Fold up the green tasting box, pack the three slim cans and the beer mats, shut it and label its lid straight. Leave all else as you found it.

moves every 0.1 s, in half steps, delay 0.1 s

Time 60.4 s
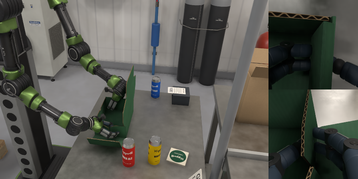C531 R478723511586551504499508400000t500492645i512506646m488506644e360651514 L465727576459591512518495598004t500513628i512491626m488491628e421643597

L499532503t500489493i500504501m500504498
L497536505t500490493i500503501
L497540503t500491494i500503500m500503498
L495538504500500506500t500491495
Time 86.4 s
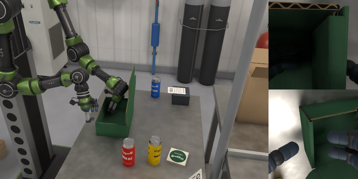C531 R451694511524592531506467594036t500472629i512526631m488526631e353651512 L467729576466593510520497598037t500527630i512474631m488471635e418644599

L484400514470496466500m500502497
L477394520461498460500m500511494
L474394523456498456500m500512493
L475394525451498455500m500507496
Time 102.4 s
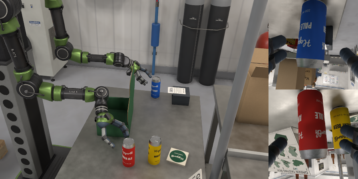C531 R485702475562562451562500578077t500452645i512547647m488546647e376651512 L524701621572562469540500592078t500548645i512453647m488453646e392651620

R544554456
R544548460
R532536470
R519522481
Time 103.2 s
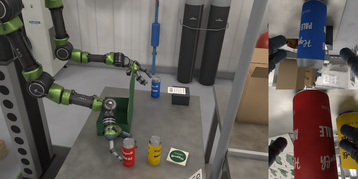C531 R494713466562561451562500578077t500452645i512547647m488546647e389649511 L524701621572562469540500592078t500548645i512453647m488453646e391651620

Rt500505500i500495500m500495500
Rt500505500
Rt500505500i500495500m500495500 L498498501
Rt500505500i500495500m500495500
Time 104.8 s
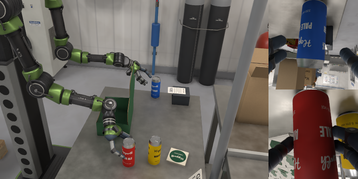C531 R494713466562562451562500578049t500467645i512533646m488534646e389649511 L524701621572562469540500592078t500548645i512453647m488453646e391651620

hold
hold
R494474502504508494500
R489452504510516486500
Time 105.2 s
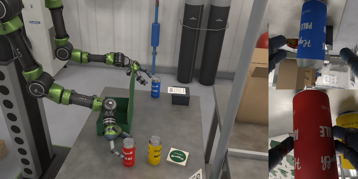C531 R494712466561562451563500578049t500467645i512533646m488534646e389649511 L524701621572562469540500592078t500548645i512453647m488453646e391651620

R480442509520534472500
R465450516527548461500
R454462526537562452500
R441472539542568448500
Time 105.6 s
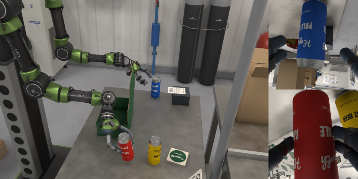C531 R489703468560557444578474557049t500467645i512533646m488534646e384650511 L524701621572562469540500592078t500548645i512453647m488453646e391651620

R433474552544570443500
R424472563541570440500
R422468575540570438500
R420466583540570438500
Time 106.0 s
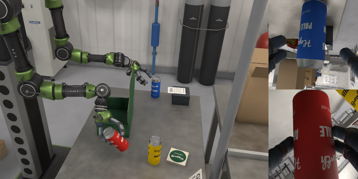C531 R477699478553552433576436511049t500467645i512533646m488534646e374651512 L524701621572562469540500592078t500548645i512453647m488453646e391651620

R429462596548568442500
R440460604558564447500
R459458617571556453500
R477460626578550457500
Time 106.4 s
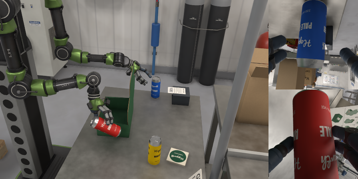C531 R466693494545556431550420468049t500467645i512533646m488534646e366651511 L524701621572562469540500592078t500548645i512453647m488453646e391651620

R496470634582546460500
R514488637584542461500
R533524630582538460500
R547554615577534460500
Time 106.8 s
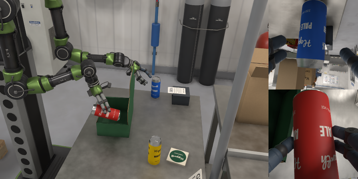C531 R466690517544575451517440422049t500467645i512533646m488534646e362651510 L524701621572562469540500592078t500548645i512453647m488453646e391651620

R546570582559528463500
R537566547542520469500
R522546520522510478500
hold
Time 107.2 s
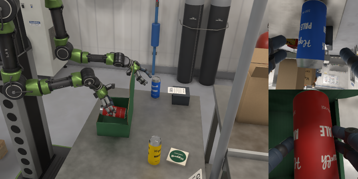C531 R474701532554579470493468405049t500467645i512533646m488534646e360651509 L524701621572562469540500592078t500548645i512453647m488453646e392651620

hold
hold
hold
R499530496
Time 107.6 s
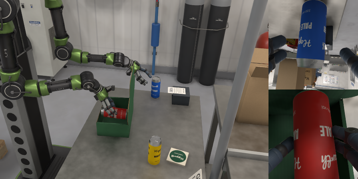C531 R475703532556578471491471405049t500467645i512533646m488534646e358651509 L524701621572562469540500592078t500548645i512453647m488453646e391651620

R499562492
R496584489
R496580489
R497566491
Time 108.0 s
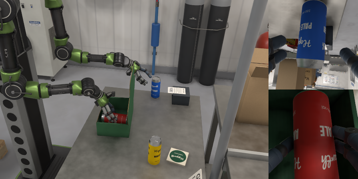C531 R475716530556577471491471405049t500467645i512533646m488534646e360651509 L524701621572562469540500592078t500548645i512453647m488453646e391651620

R498552494t500516496i500487497m500486497
R497530497t500506499i500496499m500495499
Rt500499500i500501500m500501500
Rt500498500i500502500m500502500
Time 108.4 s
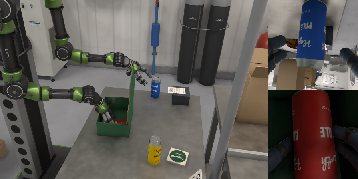C531 R475722530557577471491471405051t500466645i512534646m488535646e361651510 L524701621572562469540500592078t500548645i512453647m488453646e391651620

R497500499t500497500i500503500m500503500
Rt500496500i500504500m500504500
Rt500495500i500505500m500505500
Rm500503500
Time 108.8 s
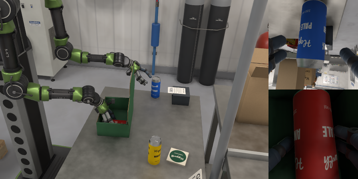C531 R475723529556577471492471405060t500462645i512538646m488539647e361651510 L524701621572562469540500592078t500548645i512453647m488453646e392651620

Rt500497501i500502500m500502500
hold
hold
Rm500502500
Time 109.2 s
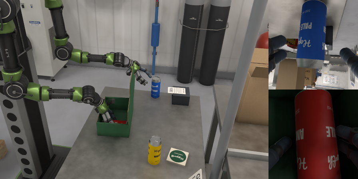C531 R475722530556577471492471405064t500459646i512540646m488540647e361651510 L524701621572562469540500592078t500548645i512453647m488453646e392651620

hold
R498496501
R498494501496500501500
R494488500477498499500
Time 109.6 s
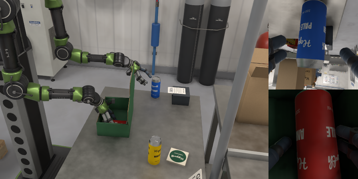C531 R475722530556577471492470405064t500459646i512540646m488540647e361651510 L524701621572562469540500592078t500548645i512453647m488453646e392651620

R490482501456496500500
R487478500446498501500
R490478495446500503500m500499500
R492480488451502506500
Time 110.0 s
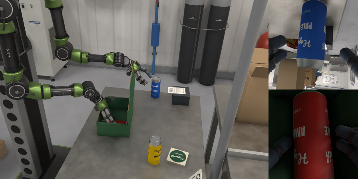C531 R473719529556567451493445417065t500459646i512540646m488541647e363651510 L524701621572562469540500592078t500548645i512453647m488453646e392651620

R492484484458502506500
R494488487472502505500
hold
R497498497496502501500
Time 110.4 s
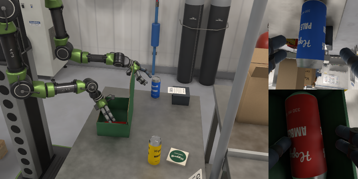C531 R472716527554557438494429429064t500458646i512540646m488540647e366651511 L524701621572562469540500592078t500548645i512453647m488453646e392651620

hold
hold
R484470516
R468440530
